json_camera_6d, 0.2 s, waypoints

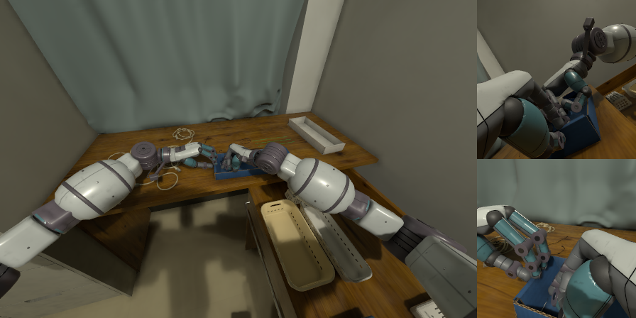R -62 33 712, -58 59 56, -25 -78 57, 0, tips 30 54 100, 26 59 154, 8 55 93. L -119 20 694, 65 43 63, -70 66 27, 6, tips 22 -48 152, 29 -72 154, 6 -76 154. Base. Head -9 40. Camera 611, 0 -77 -64
{"right": {"position": [-0.062, 0.033, 0.712], "rotation": [-0.773, -0.190, -0.605, -0.251, -0.785, 0.567], "gripper": 0.000, "thumb": [0.030, 0.054, 0.100], "index": [0.026, 0.059, 0.154], "middle": [0.008, 0.055, 0.093]}, "left": {"position": [-0.119, 0.020, 0.694], "rotation": [0.302, 0.616, -0.728, -0.702, 0.660, 0.268], "gripper": 0.006, "thumb": [0.022, -0.048, 0.152], "index": [0.029, -0.072, 0.154], "middle": [0.006, -0.076, 0.154]}, "base": [0.000, 0.000, 0.000], "head": [-0.148, 0.699]}

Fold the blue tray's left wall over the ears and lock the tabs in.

{"right": {"position": [-0.073, 0.041, 0.717], "rotation": [-0.770, -0.193, -0.608, -0.250, -0.786, 0.565], "gripper": 0.000, "thumb": [0.029, 0.055, 0.100], "index": [0.026, 0.060, 0.153], "middle": [0.008, 0.054, 0.094]}, "left": {"position": [-0.117, 0.026, 0.700], "rotation": [0.302, 0.615, -0.728, -0.708, 0.657, 0.260], "gripper": 0.006, "thumb": [0.022, -0.048, 0.151], "index": [0.029, -0.072, 0.154], "middle": [0.006, -0.076, 0.154]}, "base": [0.000, 0.000, 0.000], "head": [-0.148, 0.699]}
